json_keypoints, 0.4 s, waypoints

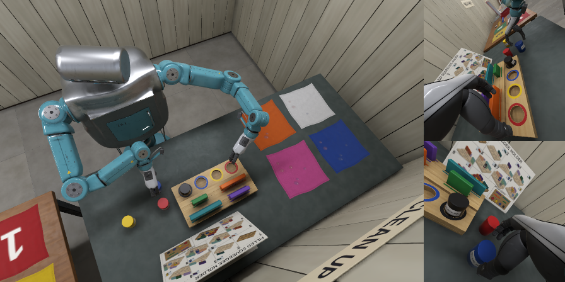R 413 -26 884, -1 1 -100, 97 -26 -1, 70, tips 15 4 125, 21 89 125, 4 89 125. L 479 382 974, 0 0 -100, -50 87 0, 75, tips 15 -2 124, 21 -92 125, 4 -92 126. Base. Camera 761 25 2016, -34 24 -91, 48 88 6
{"right": {"points": [413.5, -26.8, 1004.2, 369.4, -14.4, 884.6, 455.9, -37.9, 883.8], "thumb": [14.6, 4.5, 124.6], "index": [21.3, 89.1, 125.3], "middle": [4.2, 89.1, 125.2]}, "left": {"points": [479.2, 382.4, 1093.8, 455.7, 422.9, 973.6, 503.0, 340.7, 974.1], "thumb": [14.6, -1.8, 124.5], "index": [21.1, -91.6, 125.2], "middle": [3.8, -91.6, 125.5]}, "base": [0.0, 0.0, 0.000]}

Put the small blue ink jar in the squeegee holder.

{"right": {"points": [413.1, -26.2, 965.6, 369.7, -14.6, 845.6, 456.3, -38.1, 845.6], "thumb": [14.7, 4.1, 124.6], "index": [21.2, 88.8, 125.3], "middle": [4.2, 89.4, 125.2]}, "left": {"points": [479.2, 382.4, 1093.8, 455.7, 423.1, 973.6, 503.1, 340.6, 974.0], "thumb": [14.6, -1.6, 124.5], "index": [21.0, -91.6, 125.1], "middle": [3.8, -91.8, 125.5]}, "base": [-0.1, 0.0, 0.000]}
